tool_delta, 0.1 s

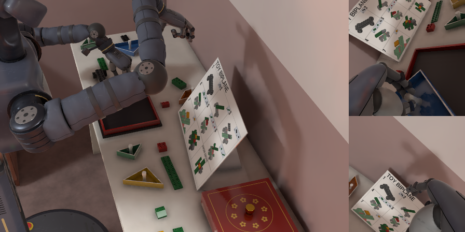R 4 876 1360, 0 100 0, 95 0 33, 96, tips 15 -12 123, 24 105 124, 6 106 125, -10 40 66, -21 39 60. L -202 1192 1545, 5 100 -1, -88 4 48, 7, tips 16 -35 124, 24 -56 125, 6 -57 125, -10 -43 55, -22 -42 50. Camera 1304, 1 67 75, 100 -1 0

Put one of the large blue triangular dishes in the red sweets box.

R500500500500500500500t500500500i500500500m499500500r500500500l500500500 L507500520500500505493t503487496i498510496m500503499r500501500l500500500
